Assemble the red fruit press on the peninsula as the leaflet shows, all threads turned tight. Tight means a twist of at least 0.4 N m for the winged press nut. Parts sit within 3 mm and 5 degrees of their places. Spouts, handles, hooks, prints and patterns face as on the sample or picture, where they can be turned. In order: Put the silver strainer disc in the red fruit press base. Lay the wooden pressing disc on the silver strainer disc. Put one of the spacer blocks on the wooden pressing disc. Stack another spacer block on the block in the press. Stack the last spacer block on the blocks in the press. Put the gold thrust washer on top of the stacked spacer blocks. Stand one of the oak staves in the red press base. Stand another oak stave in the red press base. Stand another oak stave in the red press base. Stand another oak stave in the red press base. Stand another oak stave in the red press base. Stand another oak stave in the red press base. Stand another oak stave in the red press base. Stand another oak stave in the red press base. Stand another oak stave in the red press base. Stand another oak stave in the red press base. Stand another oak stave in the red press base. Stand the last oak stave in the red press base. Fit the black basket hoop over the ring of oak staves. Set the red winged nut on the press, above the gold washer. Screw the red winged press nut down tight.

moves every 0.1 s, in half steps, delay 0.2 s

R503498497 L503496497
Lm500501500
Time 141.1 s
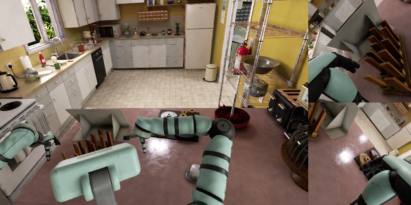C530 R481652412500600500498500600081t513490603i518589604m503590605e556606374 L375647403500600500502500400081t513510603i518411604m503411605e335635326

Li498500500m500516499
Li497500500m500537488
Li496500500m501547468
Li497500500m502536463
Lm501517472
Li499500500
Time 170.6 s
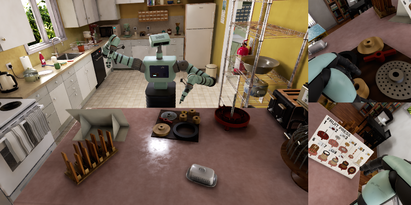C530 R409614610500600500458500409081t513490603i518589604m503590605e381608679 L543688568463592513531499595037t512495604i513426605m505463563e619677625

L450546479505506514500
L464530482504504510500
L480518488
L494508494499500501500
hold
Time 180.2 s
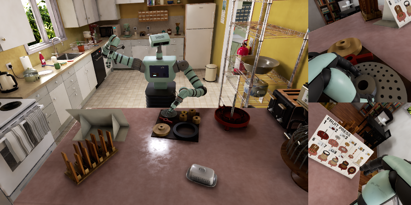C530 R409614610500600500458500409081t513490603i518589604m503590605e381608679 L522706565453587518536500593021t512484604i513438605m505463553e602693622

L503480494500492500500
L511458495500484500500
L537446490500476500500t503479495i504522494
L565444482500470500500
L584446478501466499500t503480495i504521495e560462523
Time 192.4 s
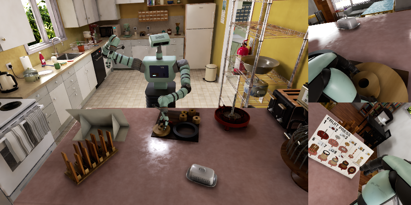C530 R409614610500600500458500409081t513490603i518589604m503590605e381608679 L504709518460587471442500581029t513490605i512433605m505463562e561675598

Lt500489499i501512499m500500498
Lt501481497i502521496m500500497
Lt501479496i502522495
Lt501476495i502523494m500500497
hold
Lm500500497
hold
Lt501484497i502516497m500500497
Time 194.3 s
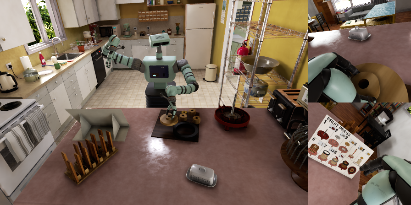C530 R409614610500600500458500409081t513490603i518589604m503590605e381608679 L524685521459587471443500582027t513488604i513435605m505462553e583669598

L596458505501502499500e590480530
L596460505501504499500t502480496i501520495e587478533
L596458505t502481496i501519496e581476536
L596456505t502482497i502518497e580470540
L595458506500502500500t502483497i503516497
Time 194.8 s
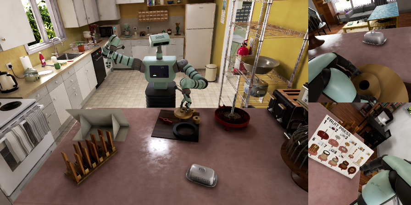C530 R409614610500600500458500409081t513490603i518589604m503590605e381608679 L551673524459587473445500584027t513488604i512435605m505462553e603664605

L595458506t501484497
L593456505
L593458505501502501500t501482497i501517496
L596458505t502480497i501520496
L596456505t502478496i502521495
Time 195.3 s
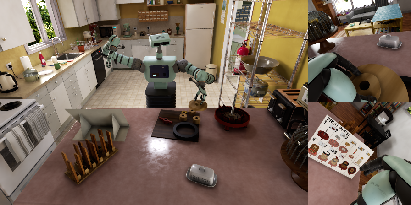C530 R409614610500600500458500409081t513490603i518589604m503590605e381608679 L577661528458587473446500584027t513488604i513435605m505462553e617657614

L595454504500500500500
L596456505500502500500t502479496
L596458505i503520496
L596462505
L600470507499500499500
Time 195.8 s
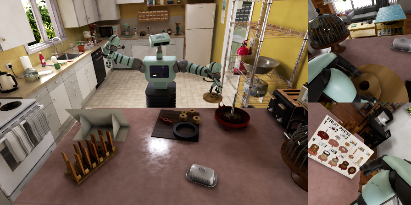C530 R409614610500600500458500409081t513490603i518589604m503590605e381608679 L603648531457587475448499586027t513488604i512435605m505462553e624649621

L605480505499502499500
L603494504
L598506504500500500500
L578510500
L555508497
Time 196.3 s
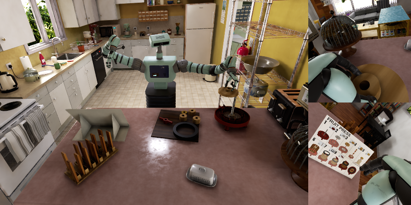C530 R410614610500600500458500409081t513490603i518589604m503590605e381608679 L631643535457587475450500586027t513488604i513435605m505462553e627645624

L530504496
hold
hold
hold
L502506493502500493500
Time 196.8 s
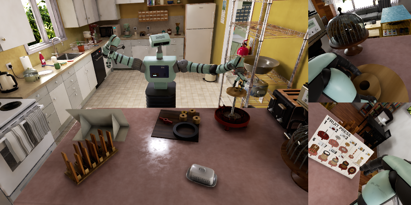C530 R410614610500600500458500409081t513490603i518589604m503590605e381608679 L640644536457587475450500586027t513488604i513435605m505462553e626644624

L502512490503500489500
L500518492t503478495i501521495
L502522493
L503526494e522520534
L503532494t502479496i503520496
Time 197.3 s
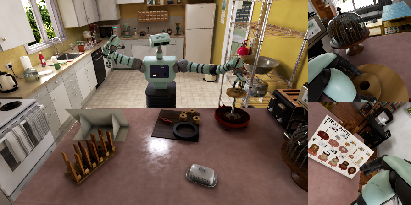C530 R410614610500600500458500409081t513490603i518589604m503590605e381608679 L640647536461589476450501586027t514488604i512435605m505462553e627645624

L503544494t501480496i503519496
L503556494t501481497i503518497
L503564494t500482497i502517497
L503570494t500483497
L502570496i502517497
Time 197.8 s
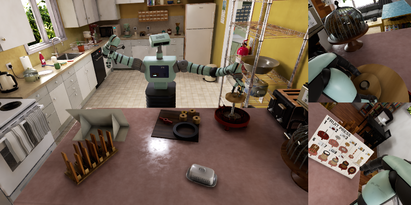C530 R410614610500600500458500409081t513490603i518589604m503590605e381608679 L640659536461589476450501586027t515488605i512434605m505462553e629653628

L502572496
L500572494
L503570494i502518497
L502566496
L502558496
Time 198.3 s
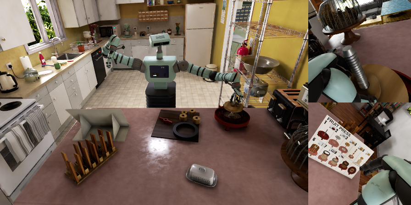C530 R410614610500600500458500409081t513490603i518589604m503590605e381608679 L640679536461589476450501587027t514488604i512434605m505462553e629663632

L500544494
L502532496
L502518496
hold
hold
